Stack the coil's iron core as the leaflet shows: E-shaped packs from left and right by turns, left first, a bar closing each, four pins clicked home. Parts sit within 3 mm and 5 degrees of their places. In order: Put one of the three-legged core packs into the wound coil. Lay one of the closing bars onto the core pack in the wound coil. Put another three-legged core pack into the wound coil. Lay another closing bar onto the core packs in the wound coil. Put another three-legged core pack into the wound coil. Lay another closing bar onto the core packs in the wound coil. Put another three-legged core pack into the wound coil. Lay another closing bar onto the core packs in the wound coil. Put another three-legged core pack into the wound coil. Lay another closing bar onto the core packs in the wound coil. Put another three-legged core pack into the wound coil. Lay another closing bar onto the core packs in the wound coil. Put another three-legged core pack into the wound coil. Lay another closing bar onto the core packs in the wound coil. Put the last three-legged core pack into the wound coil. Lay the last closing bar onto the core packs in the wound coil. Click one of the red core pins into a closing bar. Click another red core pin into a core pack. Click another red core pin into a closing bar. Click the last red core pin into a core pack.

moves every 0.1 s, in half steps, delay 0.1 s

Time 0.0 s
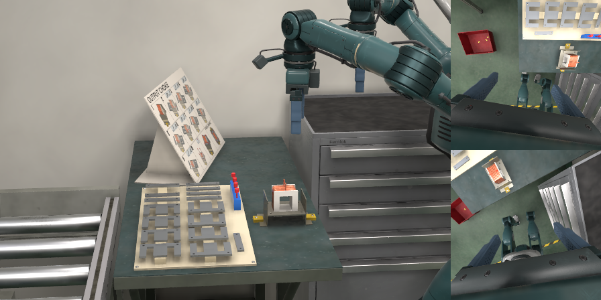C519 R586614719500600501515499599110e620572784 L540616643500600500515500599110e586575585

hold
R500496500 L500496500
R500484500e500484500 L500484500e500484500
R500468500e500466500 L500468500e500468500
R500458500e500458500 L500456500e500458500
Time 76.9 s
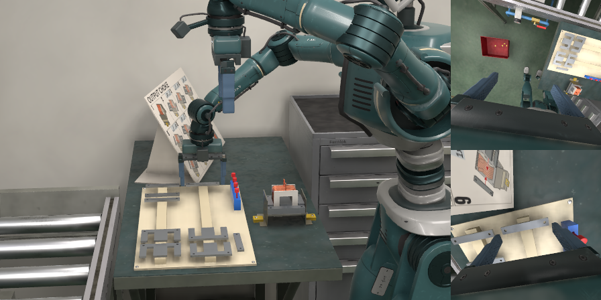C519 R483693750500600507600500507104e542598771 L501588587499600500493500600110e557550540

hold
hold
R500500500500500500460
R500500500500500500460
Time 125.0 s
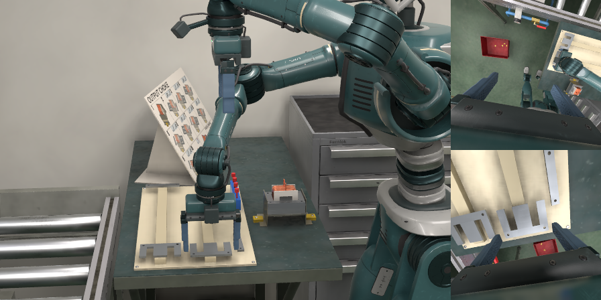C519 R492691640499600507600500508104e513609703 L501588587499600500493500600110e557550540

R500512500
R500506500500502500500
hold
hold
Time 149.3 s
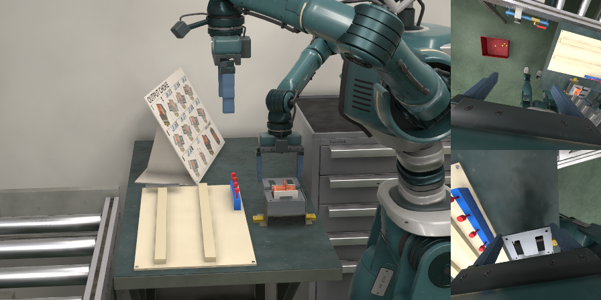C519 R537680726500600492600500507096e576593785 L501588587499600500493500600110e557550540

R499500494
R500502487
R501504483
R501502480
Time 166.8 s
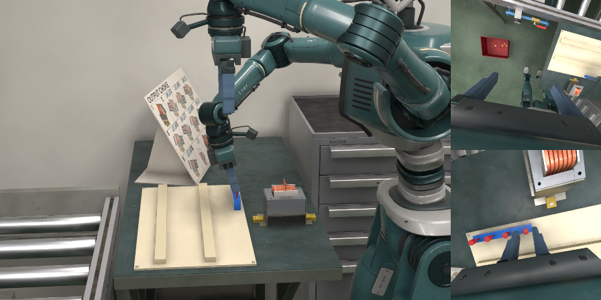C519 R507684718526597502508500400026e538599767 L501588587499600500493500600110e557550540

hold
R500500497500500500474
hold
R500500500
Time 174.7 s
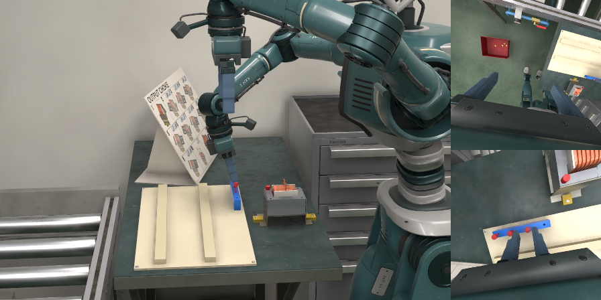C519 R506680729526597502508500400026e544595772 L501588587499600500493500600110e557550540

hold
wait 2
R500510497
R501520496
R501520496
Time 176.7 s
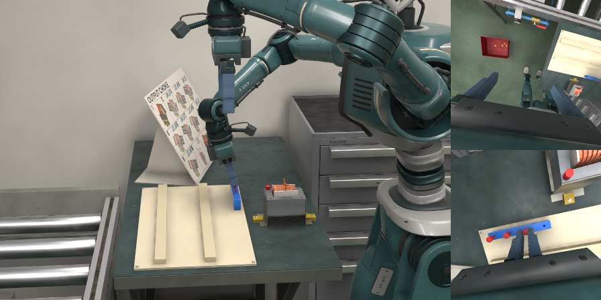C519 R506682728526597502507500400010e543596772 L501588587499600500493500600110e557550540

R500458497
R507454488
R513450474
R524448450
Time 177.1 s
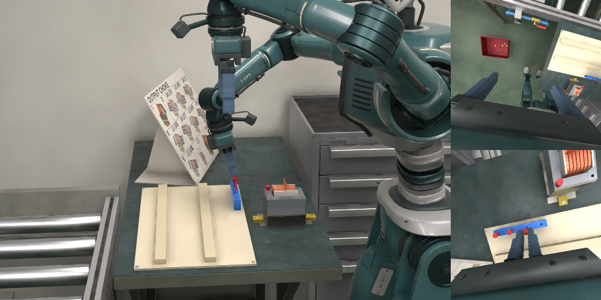C519 R507674726526597502507500400010e545593773 L501588587500600500493500600110e557550540

R536450429
R543456417
R546464411e466488475
R547474409e458490466
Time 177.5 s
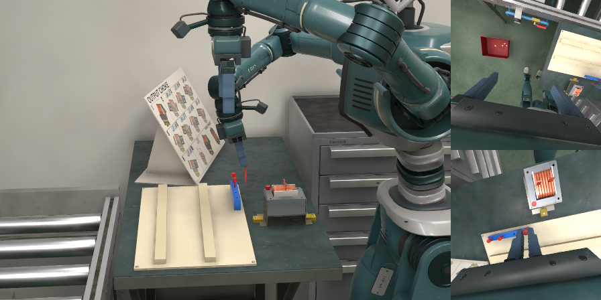C519 R515663710525597503508501400010e540590770 L501588587500600500493500600110e557550540

R550486415e458494463
R548504434
R538522456
R523528480
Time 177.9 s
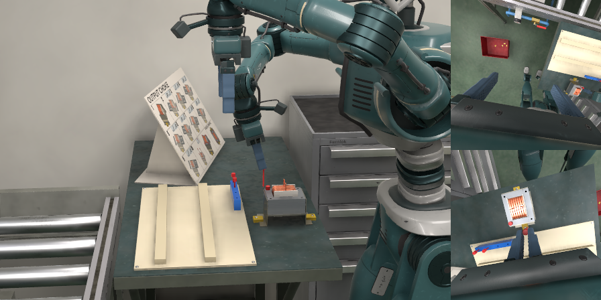C519 R526662694526597503508501400010e532591762 L501588587499600500493500600110e557550540

R511526496
R504516501
hold
hold
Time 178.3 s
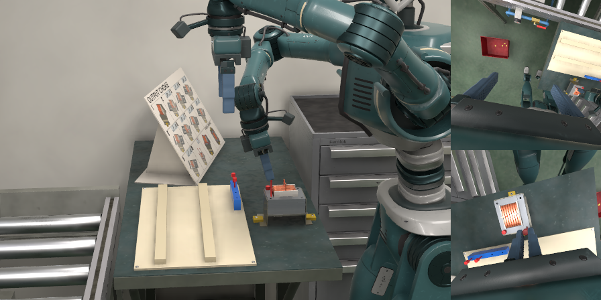C519 R528666693526597502507500400010e532593762 L501588587499600500493500600110e557550540

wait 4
R500502500503500500500
R499502502506500499500
R499504502506500499500
R500506500
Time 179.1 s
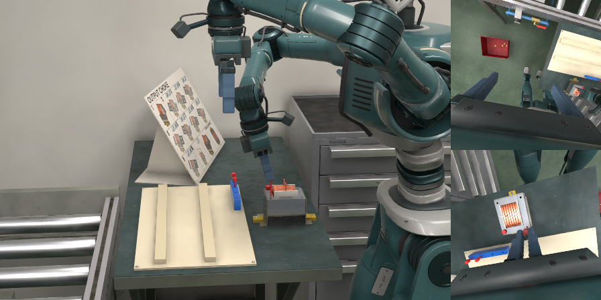C519 R528666693526596505508503400010e531593761 L501588587499600500493500600110e557550540

R500510500
R500514500
R500518500
R500522500
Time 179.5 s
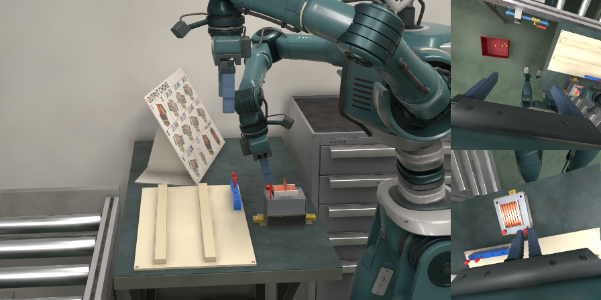C519 R528669693526596505507504400010e530595760 L501588587499600500493500600110e557550540

R500524500
R501524498
R502524501
R502526501
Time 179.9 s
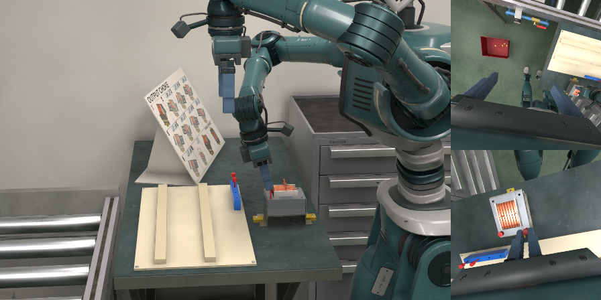C519 R528674693526596505508504400010e530597759 L501588587499600500493500600110e557550540

R502528501
R500530503
R500522503
hold
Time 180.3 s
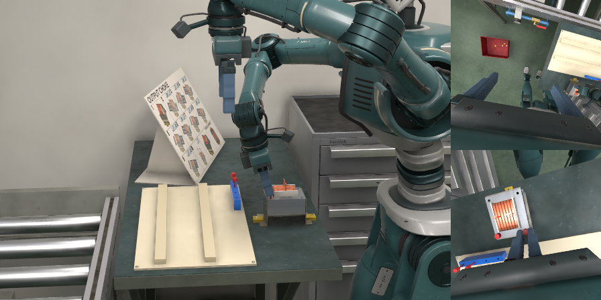C519 R528677692527596505508503400010e530599759 L501589587499600500493500600110e557550540

hold
R500514503
R500520503
R500522503
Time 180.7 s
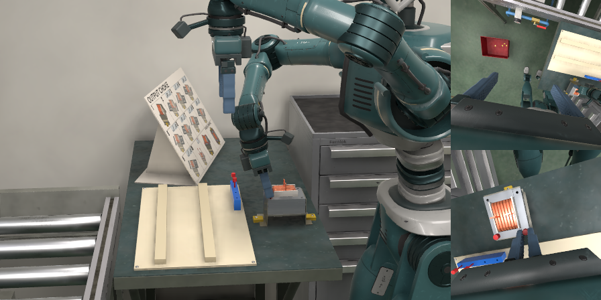C519 R528678693526596505507503400010e530599759 L501588587499600500493500600110e557550540

R502520501
R502516501
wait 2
R500510503
R502504501
R502500501
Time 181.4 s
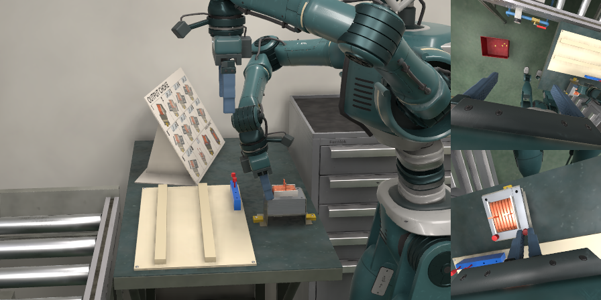C519 R528679693526596505507503400010e530600759 L501589587499600500493500600110e557550540

R502498501
hold
R502498501501500498516
hold
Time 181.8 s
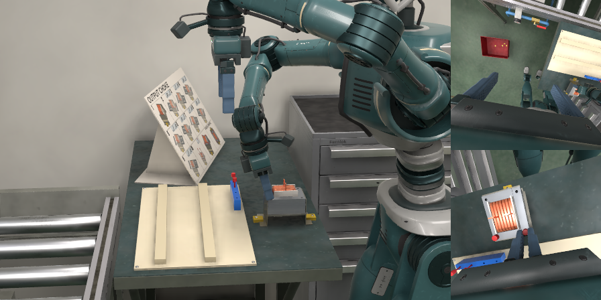C519 R528679693526596505507503400010e530599759 L501588587500600500493500600110e557550540

R500498500500500500500
hold
R497498500
R499492502
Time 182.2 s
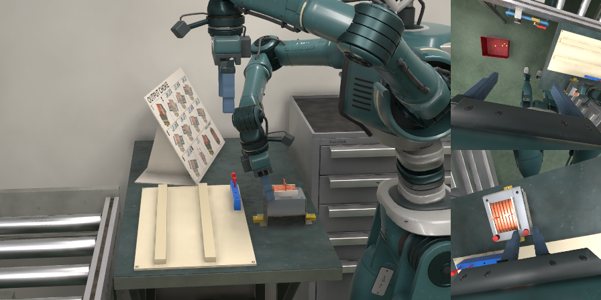C519 R529679693526596505507503400026e530599759 L501588587499600500493500600110e557550540

R499484502
R495474509
R488468521
R478470544e525472530
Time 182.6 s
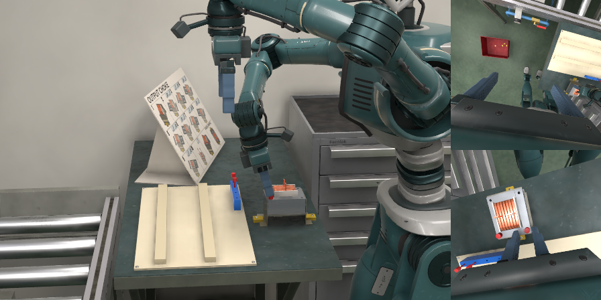C519 R527674694526596505507503400026e532596761 L501588587499600500493500600110e557550540

R470478566498500499500
R465490579
R463498588498500499500
R462504592
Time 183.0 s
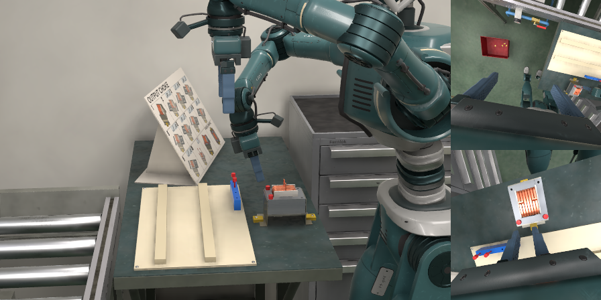C519 R521670709527596504507502400026e542593771 L501588587499600500493500600110e557550540

R463508591
R463516588497500500500
R465520582
R472526567
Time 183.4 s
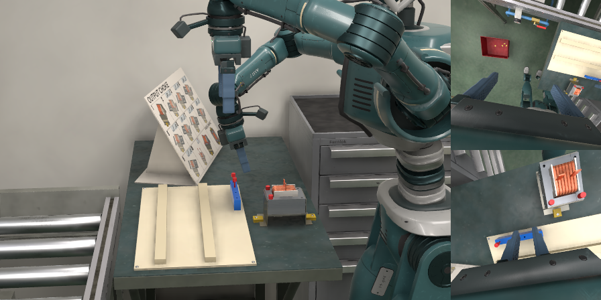C519 R512673729527596502507500400026e550593776 L501588587499600500493500600110e557550540

R478530549
R486526530e497502497
R494520513e491496495
R497512503500500500500e493498497
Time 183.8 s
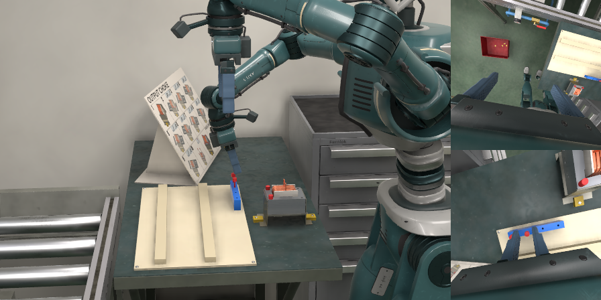C519 R508679739527596502507500400026e549594776 L501588587499600500493500600110e557550540

Re498502499
hold
hold
hold
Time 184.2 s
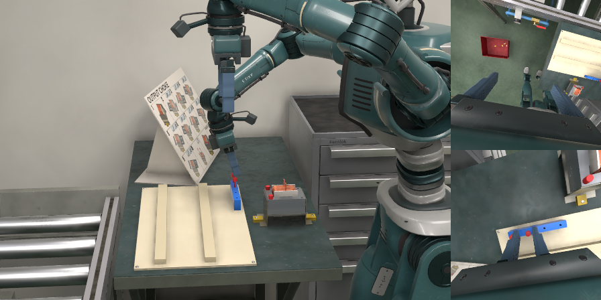C519 R508679739528596502507500400026e549594776 L501588587499600500493500600110e557550540

hold
R500500500
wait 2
R501510498501500498500
R502520494500500497500
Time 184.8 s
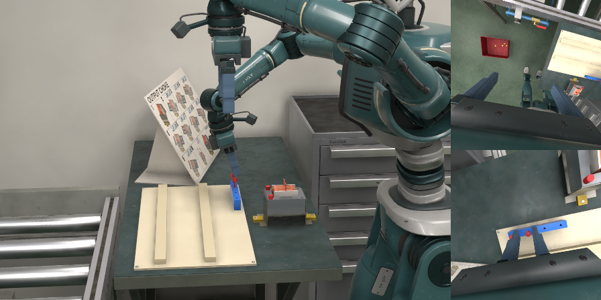C519 R508680739528596503507500400026e549594775 L501588587499600500493500600110e557550540

R501520496500500497500
R500514500
R500508500
R500504500
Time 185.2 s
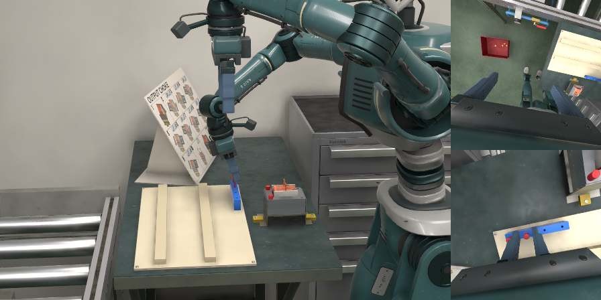C519 R508684738529596502507500400026e547595774 L501588587499600500493500600110e557550540

hold
R500500500500500500474
hold
hold
hold
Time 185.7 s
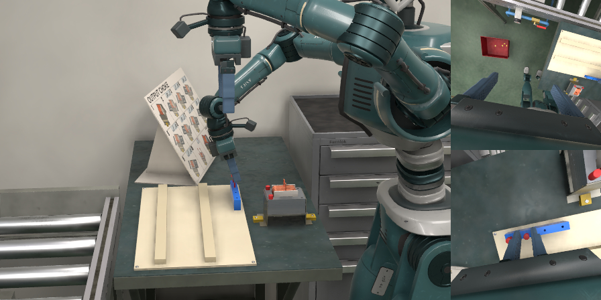C519 R508684738529596502507500400012e547595774 L501588587499600500493500600110e557550540

hold
hold
hold
R500492500
R500482500
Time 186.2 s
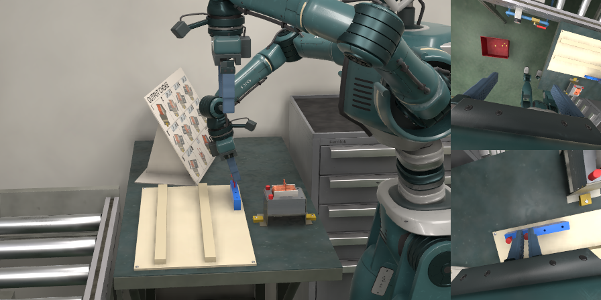C519 R508684738529596502507500400010e547595774 L501588587499600500493500600110e557550540

R500468500
R501458498
R511456493
R521456486
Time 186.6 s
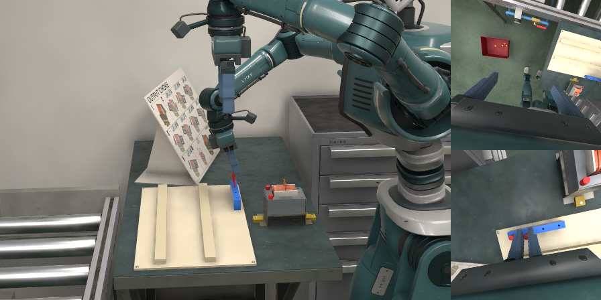C519 R508676738529596502507500400010e550593776 L501588587499600500493500600110e557550540

R540456473
R558460459
R569466453
R574472449
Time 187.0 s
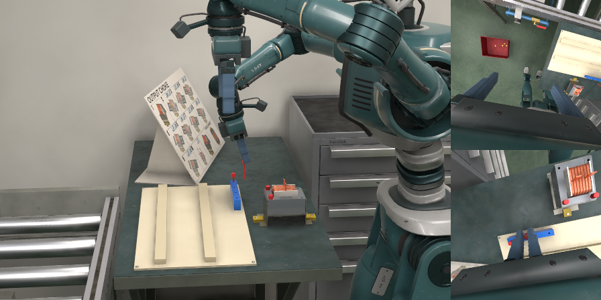C519 R519667731529596503507501400010e556591779 L501588587500600500493500600110e557550540

R578478447
R579482446
R577488446
R574496449
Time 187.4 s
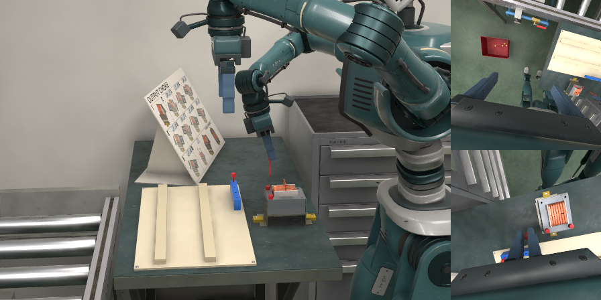C519 R536662719529596503507501400010e558591780 L501588587500600500493500600110e557550540

R562506458e483502492
R548514466e481502492
R529516480
R513516490
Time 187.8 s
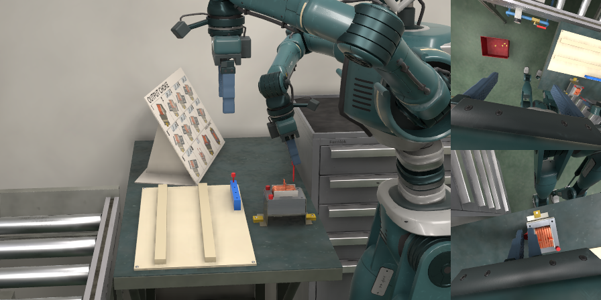C519 R549664711529596503507500400010e554592779 L501589587500600500493500600110e557550540

R504512498
hold
hold
hold
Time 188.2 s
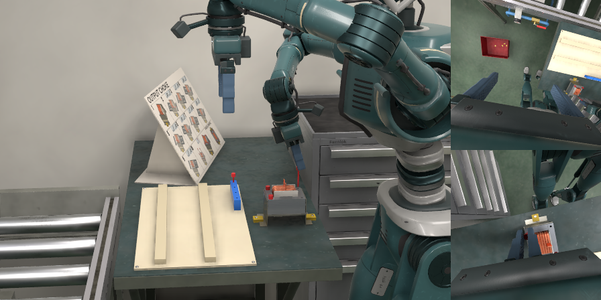C519 R550665710529596502507500400010e554593778 L501588587499600500493500600110e557550540

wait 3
R500502500501500498500
R500504500504500498500
R500504500
R500506500
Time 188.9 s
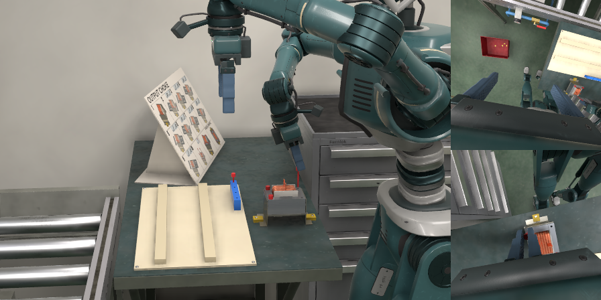C519 R550666710530595504507502400010e553593778 L501588587500600500493500600110e557550540

R500510500
R500514500
R500518500
R500520500
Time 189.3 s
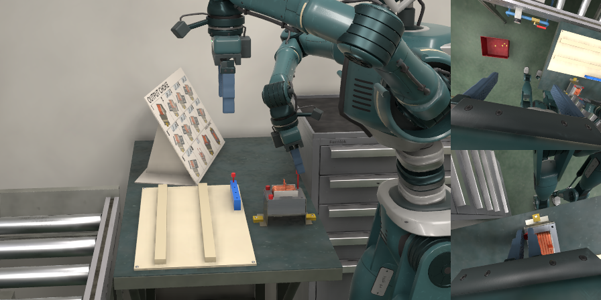C519 R550669710530595504507502400010e552594777 L501588587499600500493500600110e557550540

R500522500
R500524500
R502526501
R502528501
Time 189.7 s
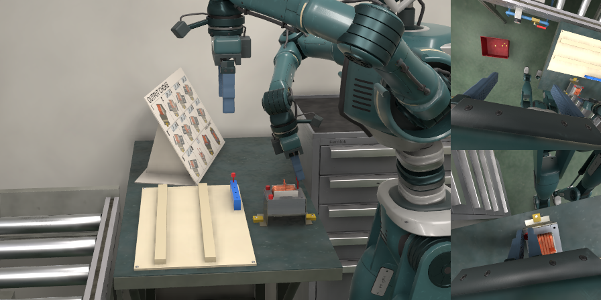C519 R550674710530595504507502400010e551596777 L501588587499600500493500600110e557550540

R502528501
R500526500
R500518500
hold
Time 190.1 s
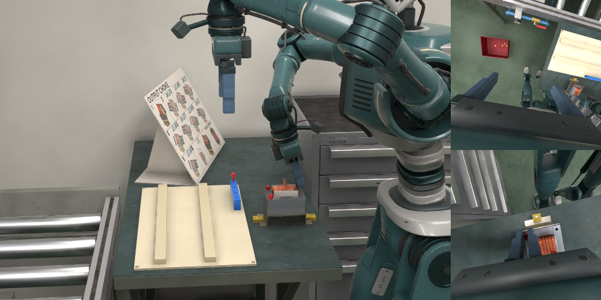C519 R550677710530595504507502400010e550597776 L501589587499600500493500600110e557550540

hold
R502512501
R502516501
R502518501
R500518500
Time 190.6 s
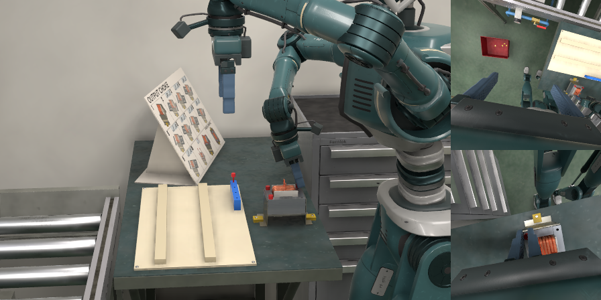C519 R550678710530595504507502400010e550598776 L501588587499600500493500600110e557550540

R500516500
hold
hold
R502508501
R502504501
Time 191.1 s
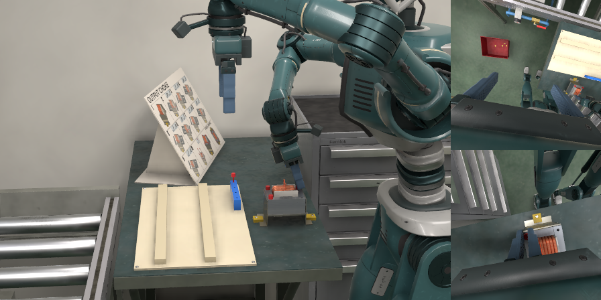C519 R550679710530595504507502400010e550598776 L501588587499600500493500600110e557550540

R500500500
R500498500
hold
R500498500500500500516
hold
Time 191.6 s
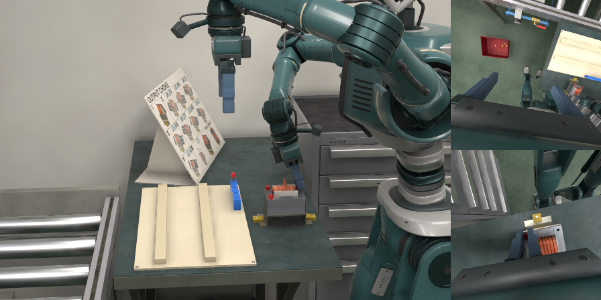C519 R550679710530595504507502400010e550598776 L501588587500600500493500600110e557550540

hold
hold
R500498500
R500492500
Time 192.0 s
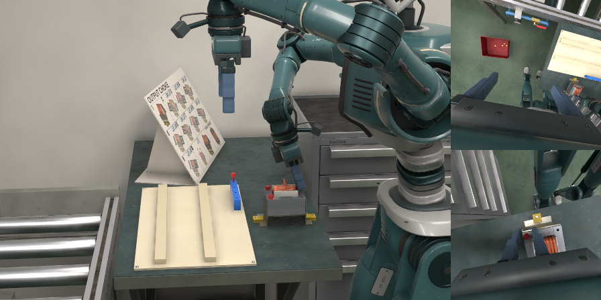C519 R550678710530595504507502400026e550598776 L501588587499600500493500600110e557550540

R499484502
R492472509
R481466521
R459472539499500502500e532476518
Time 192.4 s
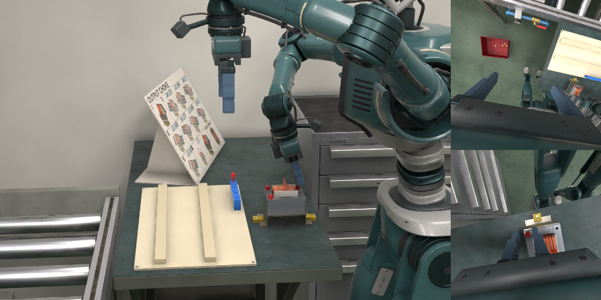C519 R548673712530595504507502400026e553595778 L501588587499600500493500600110e557550540

R438482555e533476519
R425490565499500502500
R421498570500500503500
R420504571500500503500
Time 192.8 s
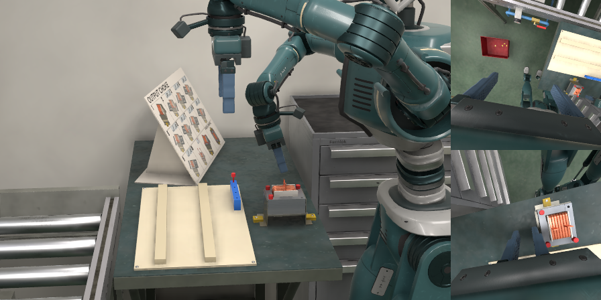C519 R534670724529596503507501400026e559592781 L501588587499600500493500600110e557550540

R420508571
R421514570500500503500
R426520566499500504500
R438526558
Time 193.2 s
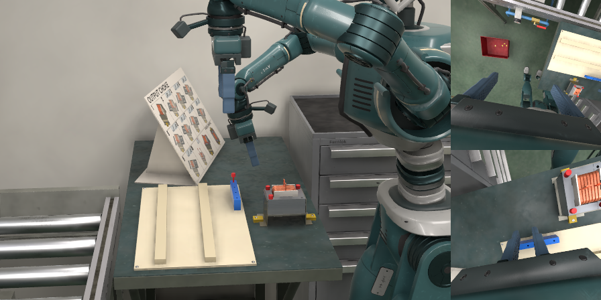C519 R516672740527596502507500400026e558592780 L501588587499600500493500600110e557550540

R451530545
R470530525
R487524510
R495514503
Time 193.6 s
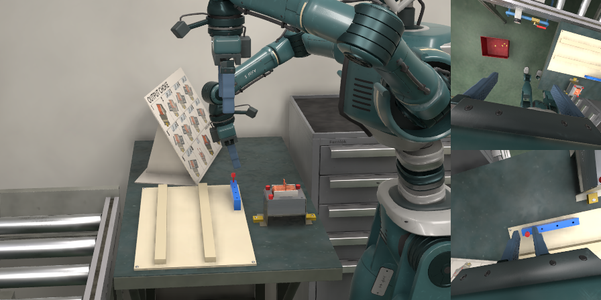C519 R507679748526596502507500400026e553594778 L501588587499600500493500600110e557550540

hold
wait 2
R500500500
hold
hold
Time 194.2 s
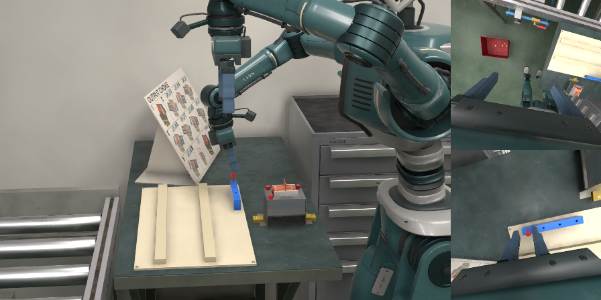C519 R507680748526597502507500400026e553594778 L501588587499600500493500600110e557550540

R503510497
R504520495500500497500
R501520496
R498514499
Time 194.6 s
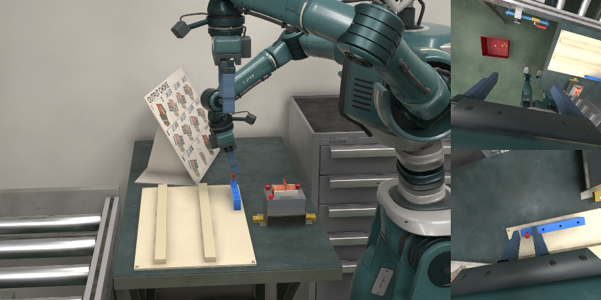C519 R507683747527596502507500400026e552595777 L501588587499600500493500600110e557550540

R500508500
R500504500
hold
R500500500
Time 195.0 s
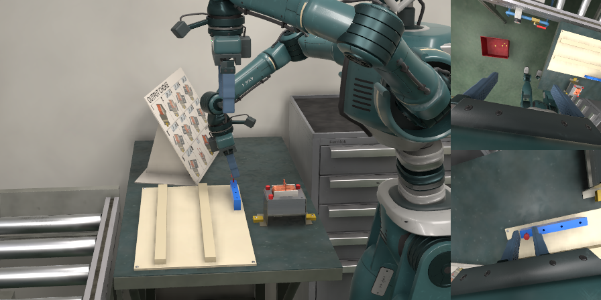C519 R507684747527596502507500400026e551596777 L501588587499600500493500600110e557550540

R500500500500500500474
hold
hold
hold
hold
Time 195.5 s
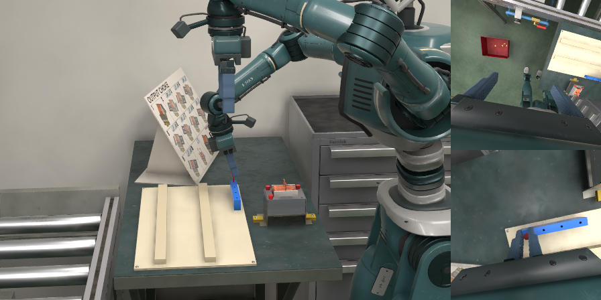C519 R507684748527596502507500400011e551596777 L501588587499600500493500600110e557550540

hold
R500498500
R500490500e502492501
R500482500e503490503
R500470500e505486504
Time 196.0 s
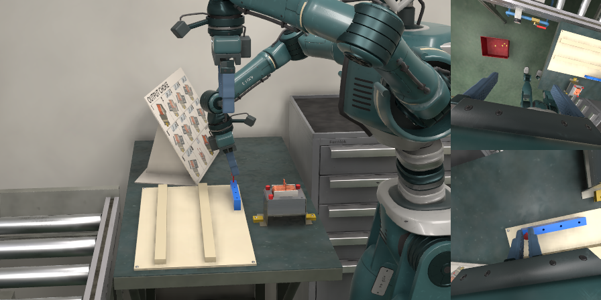C519 R507682747527596502507500400010e552594777 L501588587499600500493500600110e557550540

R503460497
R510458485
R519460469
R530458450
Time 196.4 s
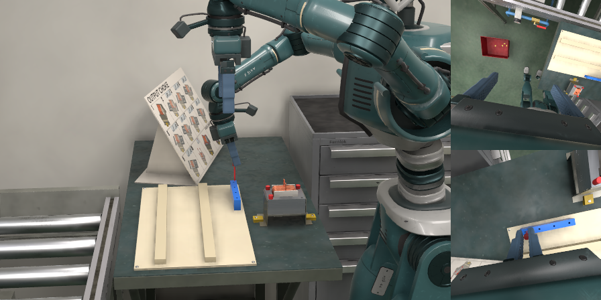C519 R509673744527596502507500400011e554591779 L501588587500600500493500600110e557550540

R538458433
R544458425
R548460421
R548464418
